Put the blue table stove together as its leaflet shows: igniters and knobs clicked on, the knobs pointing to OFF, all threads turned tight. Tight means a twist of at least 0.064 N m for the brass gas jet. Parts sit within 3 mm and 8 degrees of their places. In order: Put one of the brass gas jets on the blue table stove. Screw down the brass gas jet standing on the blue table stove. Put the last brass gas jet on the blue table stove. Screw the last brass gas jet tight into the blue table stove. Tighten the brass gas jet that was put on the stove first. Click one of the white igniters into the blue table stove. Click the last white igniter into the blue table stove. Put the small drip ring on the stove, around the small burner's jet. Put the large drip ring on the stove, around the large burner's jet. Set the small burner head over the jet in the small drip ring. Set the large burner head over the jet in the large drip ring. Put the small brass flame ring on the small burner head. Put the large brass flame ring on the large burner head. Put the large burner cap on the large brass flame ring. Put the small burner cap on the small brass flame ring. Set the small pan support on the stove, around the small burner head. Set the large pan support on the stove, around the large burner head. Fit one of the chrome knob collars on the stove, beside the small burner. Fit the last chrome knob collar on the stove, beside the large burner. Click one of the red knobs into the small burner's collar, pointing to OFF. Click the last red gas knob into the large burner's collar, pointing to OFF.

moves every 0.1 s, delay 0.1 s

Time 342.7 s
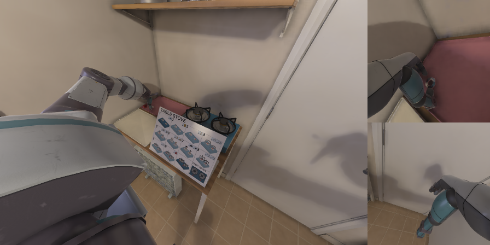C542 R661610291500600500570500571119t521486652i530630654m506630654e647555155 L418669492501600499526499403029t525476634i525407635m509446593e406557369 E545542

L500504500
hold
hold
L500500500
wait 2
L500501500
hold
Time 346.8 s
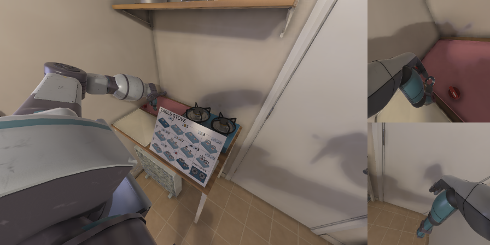C542 R661610291500600500570500571119t521486652i530630654m506630654e647555156 L436655464499600499550500413014t525467633i526420635m509445581e387548359 E545542

L528485454497487501500t500497499i501503499
L528485454497487501500i500502500
L528486456497487502500t500498501i500501501m500501512e502495502
L519491471498491502500t499496501i500503501
L509496488498496501500i500504501
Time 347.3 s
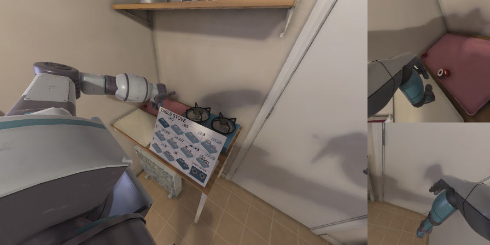C542 R661610291500600500570500571119t521486652i530630654m506630654e647555156 L448647443498600497566499425009t525464633i526423635m509446588e385547357 E545542

Lt500496500i501504501
Lt500496500i500505500
L499500500500500500500t500496500i500505500
R500500500 Lt500496500i501505500
Lt500496500i501505500
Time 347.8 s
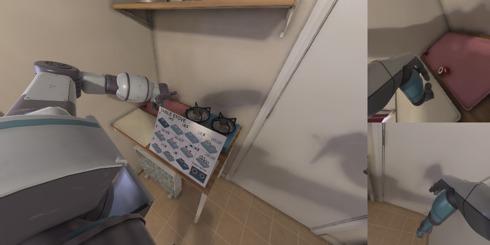C542 R661610291500600500570500571119t521486652i530630654m506630654e647555155 L448647442497600496568499426000t524457633i527431636m509446593e386547357 E545542

L501500500t500496500
Lt500499500i499495500
L499502502499503500500t500504500i498490500
L498502504499506499500t500508500i498488500
L498502505499507499500t500511501i499489500
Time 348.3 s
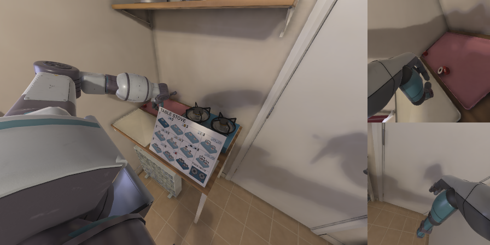C542 R661610291500600500570500571119t521486652i530630654m506630654e647555155 L448647443497600496565498424003t524458633i526424635m509446593e385547357 E545542

L498502504499508498500t500511501i499490500
L498502504499508499500t500511501i499490500
L498502504499508499500t500510500i498489500
L499502504499508498500t498511506i498489506
L498502504499507498500t496511511i497490511
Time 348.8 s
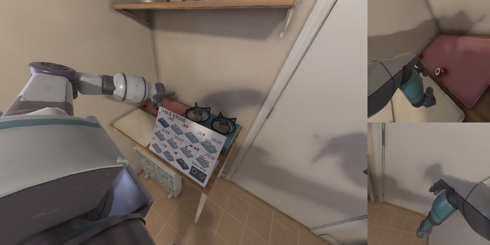C542 R661610291500600500570500571119t521486652i530630654m506630654e647555155 L447648445498600494555496416026t524474635i524409636m509446593e383547356 E545542

L498502504499507499500t497511515i497490516
L499502504499508499500t500509512i499495511
L499502503499508498500t503506507i500494506
L498502503499507498500i500496502
L498501504499507499500t501501501
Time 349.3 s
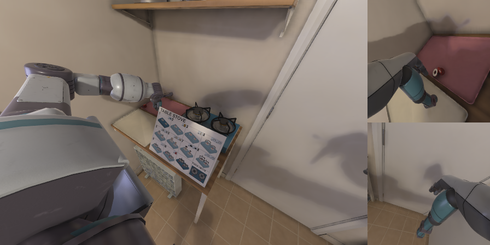C542 R661610291500600500570500571119t521486652i530630654m506630654e647555155 L447649446500600492542492410049t523489653i521394654m509446593e381547353 E545542

L499502504499508499500t500502500
L499502504499508498500t498502500
L499502503499508498500
L499501504499507498500
L499502504499507499500
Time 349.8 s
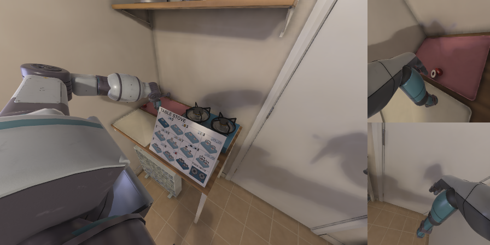C542 R661610291500600500570500571119t521486652i530630654m506630654e647555155 L446650448501599490529490405051t522491653i521393654m509446593e379547352 E545542

L498502504499508499500
L498502504499508499500
L498502504499507498500
L498502504499507498500
L498502504498508499500
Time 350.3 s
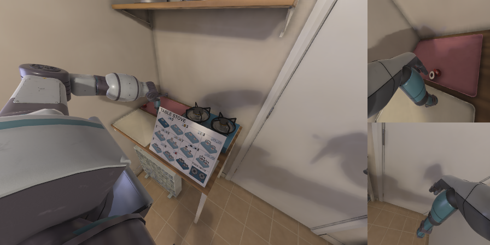C542 R661610291500600500570500571119t521486652i530630654m506630654e647555155 L446651450502599487516487402051t522491653i521393654m509446593e379547352 E545542

L498502505498508499500
L499502504
hold
hold
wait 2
L500509500501500500500
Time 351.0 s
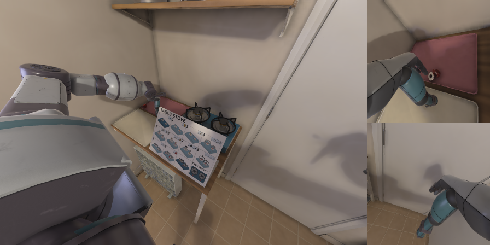C542 R661610291500600500570500571119t521486652i530630654m506630654e647555155 L445652452501599485509485401051t522491653i521393654m509446593e379547352 E545542

L500519500
L500525500
L501522500
L501516500
L499510500
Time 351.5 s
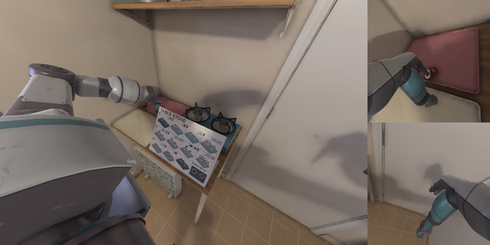C542 R661610291500600500570500571119t521486652i530630654m506630654e647555155 L445661451501599486509486401051t522491653i521393654m509446593e382548354 E545542

L498505501
L496503503
L495502504
L494502504
L494503504
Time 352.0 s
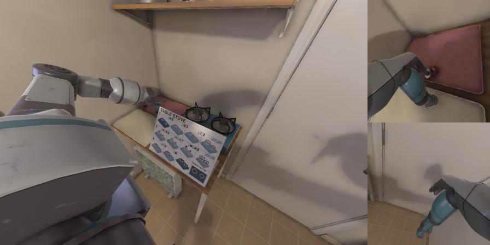C542 R661610291500600500570500571119t521486652i530630654m506630654e647555156 L444663453501599487509486401051t522491653i521394654m509446593e383549355 E545542

L493504504
L494503504
L494502504
Li500498500
hold
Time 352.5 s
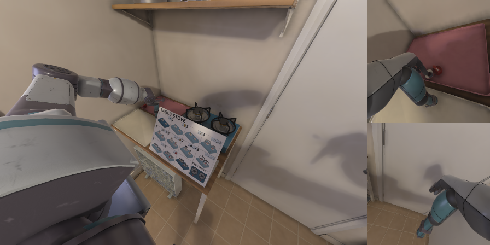C542 R661610291500600500570500571119t521486652i530630654m506630654e647555156 L441663455502599487509487401051t521491653i521394654m509446593e383549355 E545542

hold
L499499500i500497501
L500497500499501500500
L503498498
L507501496499500500500i500501500
L506505496
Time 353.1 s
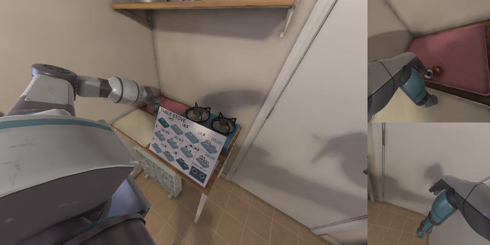C542 R661610291500600500570500571119t521486652i530630654m506630654e647555155 L442663454501599486508486401052t521491653i521391655m509446593e383549355 E545542

L503507498
L498505503
L495503506
L494502510i500500499
L494502513
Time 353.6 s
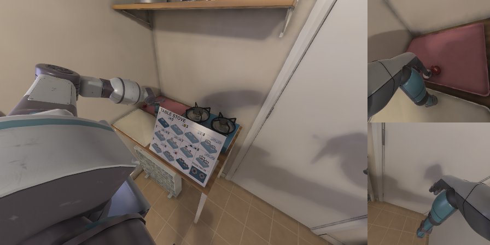C542 R661610291500600500570500571119t521486652i530630654m506630654e647555156 L441664456501599486508486401051t521491653i522395655m509446593e384549357 E545542

L495502515i500498499e509497506
L497501515
L499501515i499495500
L499501515
L499501515
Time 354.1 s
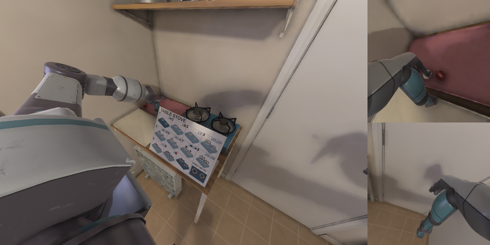C542 R661610291500600500570500571119t521486652i530630654m506630654e647555156 L440664463502599486508486401051t521491653i521394654m509446593e389549360 E545542

L499501515i500498501
L499502513
L499501510
L500498505
L500493502t500498500i500499500
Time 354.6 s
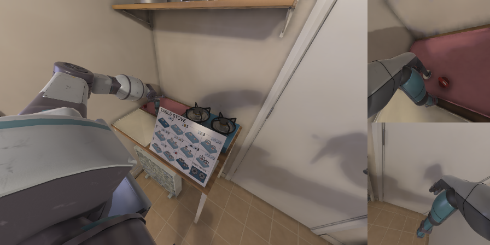C542 R661610291500600500570500571119t521486652i530630654m506630654e647555156 L440664469501599486508486401051t521491653i521394655m509446593e393550363 E545542

L500486500t500496498i500505496
L499483501t501492491i501509490
L498489507503498500500t502489484i502510486
L497497515506496501500t502491483i502506489
L497504520507495501500t501495490i501503492
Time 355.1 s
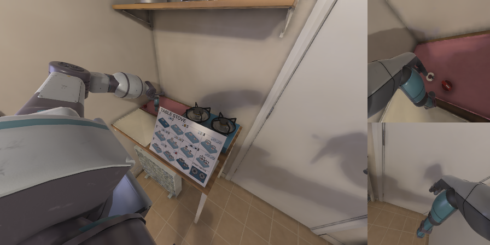C542 R661610291500600501570500571119t521486652i530630654m506630654e647555156 L440659471502599488510488401034t523479641i523404643m509446593e391549362 E545542

L497507521508496501500t500498495i501502494
L497508517507496501500
L496506512505497501500t501500499
L498503506503498500500
hold
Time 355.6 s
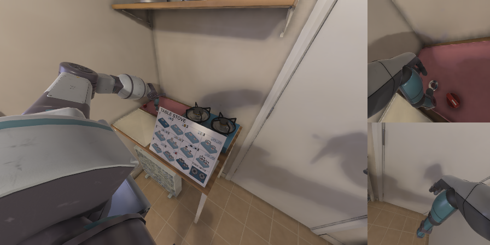C542 R661610291500600500570500571119t521486652i530630654m506630654e647555155 L438662479500600499517498401029t524476633i524407635m509446593e396550364 E545542

L500501500501500500500
hold
hold
L499507500
L499515499e508501505
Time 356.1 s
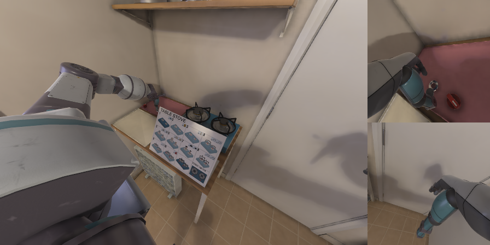C542 R661610291500600500570500571119t521486652i530630654m506630654e647555156 L438663480501600500517500401029t525476633i524407635m509446593e397551364 E545542

L499520499e510503506
L501517500
L500513500
L499509500
hold
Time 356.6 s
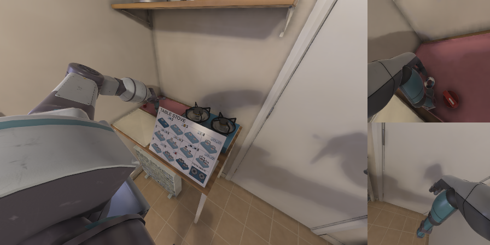C542 R661610291500600500570500571119t521486652i530630654m506630654e647555155 L437670479501600500517500401029t525476633i524407635m509446593e400552366 E545542

L500502499
hold
hold
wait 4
L500501500
L500502500
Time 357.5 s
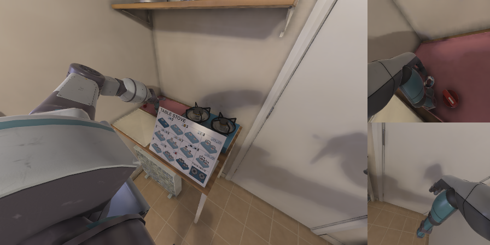C542 R661610291500600500570500571119t521486652i530630654m506630654e647555155 L437671479501600500517500401029t525476633i524407635m509446593e400553366 E545542

hold
L500502500
hold
R500500500 L500501500
Lt499499500i500502500
Lt500495500i501505501
hold
Lt500495500i501505501
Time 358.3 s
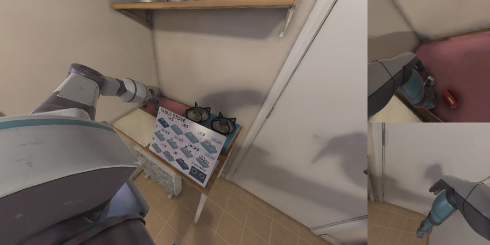C542 R661610291500600500570500571119t521486652i530630654m506630654e647555155 L437671479501600500517500401024t525473633i525411635m509446593e400553366 E545542

Li500505500
Li500505500
Lt499498500i500505500
Lt500497500i501505500
Lt500497500i501505500
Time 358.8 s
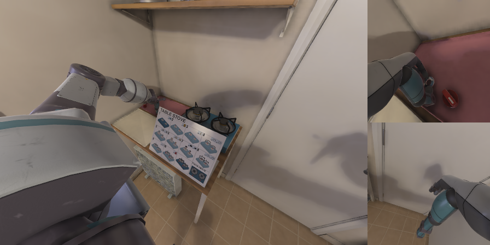C542 R661610291500600500570500571119t521486652i530630654m506630654e647555155 L437671479501600500517500401016t524469634i526418635m509446593e400553366 E545542

Lt500500499i500501500
Lt500498499i500502499m500500497
Lm500501496
Lt500496499i500504499m500500496
Lt500497499m500500496
Lm500500496
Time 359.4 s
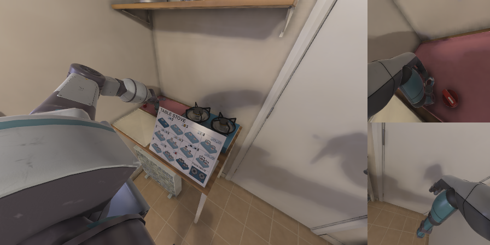C542 R661610291500600500570500571119t521486652i530630654m506630654e647555155 L437671479501600500517500401015t524468633i526418635m509446588e400553366 E545542

Lm500500496
hold
Lt500498499m500500497
L500500500
L500497500m500499497
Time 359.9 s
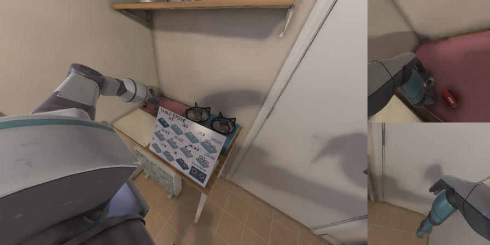C542 R661610291500600500570500571119t521486652i530630654m506630654e647555155 L437671479501600500517500401015t524468633i526418635m509446583e400553366 E545542

L500494500
L500491501
L500490500
L499490500
L499492500
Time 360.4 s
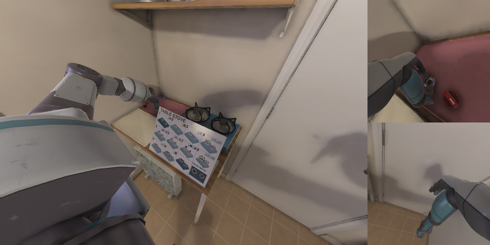C542 R661610291500600500570500571119t521486652i530630654m506630654e647555155 L437668479501600500517500401016t524468634i526418636m509445581e399552365 E545542

hold
L501499500
hold
hold
hold
hold
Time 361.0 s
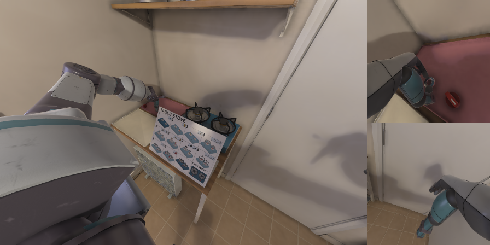C542 R661610291500600500570500571119t521486652i530630654m506630654e647555155 L437666479501600500517500401016t524468634i526418636m509445581e397551365 E545542

L503496493500498501500
L506492486500496501500
L510487478500494501500
L511484472499491501500
L516480465499489501500
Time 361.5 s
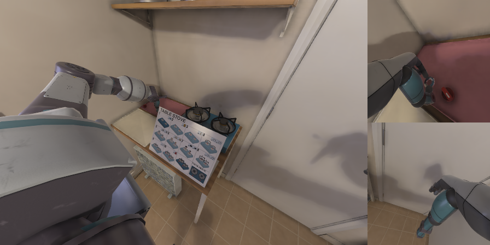C542 R661610291500600500570500571119t521486652i530630654m506630654e647555155 L441661471499600500525500403016t525468634i526418636m509445581e392549362 E545542

L518478460499487501500
L520476457499485501500
L521475456498484501500
L522476456497483502500
L525479456497482502500e505494504
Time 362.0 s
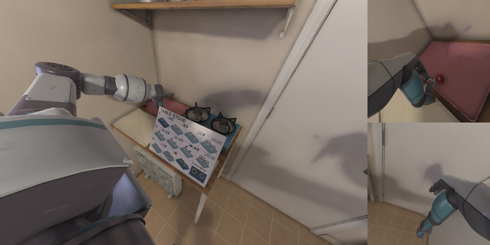C542 R661610291500600500570500571119t521486652i530630654m506630654e647555155 L450649450498600499549500413015t525468634i526418636m509445581e385547357 E545542

L531482459497482502500
L537486462497482502500
L542491465497482502500
L545495468497482502500
L548498471497482502500e547496526
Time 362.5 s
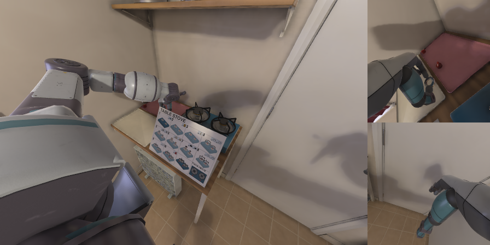C542 R661610291500600500570500571119t521486652i530630654m506630654e647555155 L468642431498600496574499432016t525468634i526418636m509445581e396546364 E545542

L550500472497482502500
L551499474498483502500
L550501473497484502500
L548502475497485502500e551501518
L544503477498487502500e548501515
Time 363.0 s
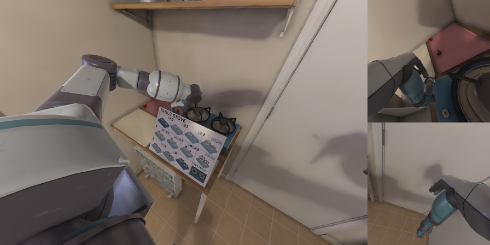C542 R661610291500600500570500571119t521486652i530630654m506630654e647555155 L493642417497600493590500456015t525468634i526418636m509445581e420546375 E545542

L537505481498490501500e541503511
L530508484498492501500
L519511490499495500500
L510513494
L502509498
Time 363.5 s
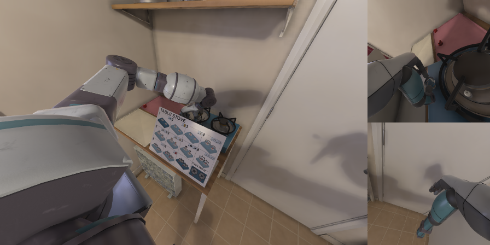C542 R661610291500600500570500571119t521486652i530630654m506630654e647555155 L505647411496600491595501468015t525468634i526418636m509445581e434548378 E545542

L501503499
hold
hold
hold
hold
L500503501
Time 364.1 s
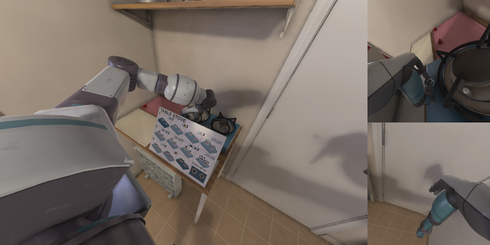C542 R661610291500600500570500571119t521486652i530630654m506630654e647555155 L506647410497600491595500467015t525468634i526418636m509445581e434549379 E545542

L500505501499500500500
L500507502
L501507502
L501507502
L501506501
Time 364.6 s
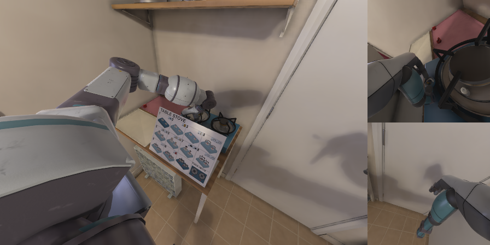C542 R661610291500600500570500571119t521486652i530630654m506630654e647555155 L506651411496599490595500467015t525468634i526418636m509445581e436550379 E545542

L500504501t499498499i501505498
hold
hold
hold
hold
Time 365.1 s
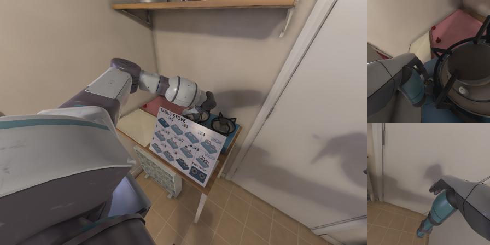C542 R661610291500600500570500571119t521486652i530630654m506630654e647555155 L506651412497599490595500467015t524468634i526419635m509445581e436550379 E545542

L500501500
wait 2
L499501498
L499501497
L499501497
L499501497
L499500497
